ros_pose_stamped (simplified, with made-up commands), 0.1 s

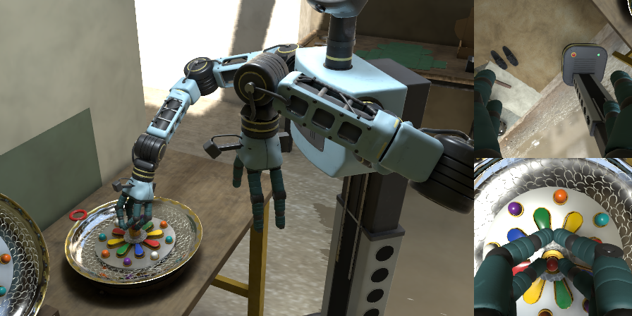R 575 -97 126, 37 25 -90, 57 -82 0, 0, tips 19 -6 130, 19 7 130, -19 12 131, -19 -14 131. L 353 325 457, 0 0 -100, 0 -100 0, 112, tips 19 66 131, 19 -66 131, -19 -66 131, -19 66 131. Base. Camera 567 944 919, -24 -83 -50, -96 27 1
right_pose: {position: {x: 0.5753, y: -0.0966, z: 0.1264}, orientation: {x: -0.930, y: -0.289, z: -0.218, w: 0.068}}
right_gripper: {position: 0.0000}
right_thumb: {thumb_x: 0.0189, thumb_y: -0.0061, thumb_z: 0.1301}
right_index: {index_x: 0.0186, index_y: 0.0072, index_z: 0.1304}
right_middle: {middle_x: -0.0186, middle_y: 0.0120, middle_z: 0.1312}
right_ring: {ring_x: -0.0186, ring_y: -0.0139, ring_z: 0.1311}
left_pose: {position: {x: 0.3529, y: 0.3245, z: 0.4568}, orientation: {x: 1.000, y: 0.000, z: -0.001, w: 0.001}}
left_gripper: {position: 0.1117}
left_thumb: {thumb_x: 0.0186, thumb_y: 0.0661, thumb_z: 0.1311}
left_index: {index_x: 0.0186, index_y: -0.0661, index_z: 0.1310}
left_middle: {middle_x: -0.0186, middle_y: -0.0661, middle_z: 0.1310}
left_ring: {ring_x: -0.0186, ring_y: 0.0661, ring_z: 0.1310}
base: {forward: 0.0000, left: 0.0000, turn_left: 0.000}

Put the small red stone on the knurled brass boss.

right_pose: {position: {x: 0.5755, y: -0.0960, z: 0.1288}, orientation: {x: -0.930, y: -0.289, z: -0.218, w: 0.068}}
right_gripper: {position: 0.0046}
right_thumb: {thumb_x: 0.0189, thumb_y: -0.0126, thumb_z: 0.1307}
right_index: {index_x: 0.0186, index_y: 0.0127, index_z: 0.1309}
right_middle: {middle_x: -0.0186, middle_y: 0.0135, middle_z: 0.1306}
right_ring: {ring_x: -0.0186, ring_y: -0.0139, ring_z: 0.1306}
left_pose: {position: {x: 0.3529, y: 0.3243, z: 0.4568}, orientation: {x: 1.000, y: 0.000, z: -0.001, w: 0.000}}
base: {forward: 0.0000, left: 0.0001, turn_left: 0.000}
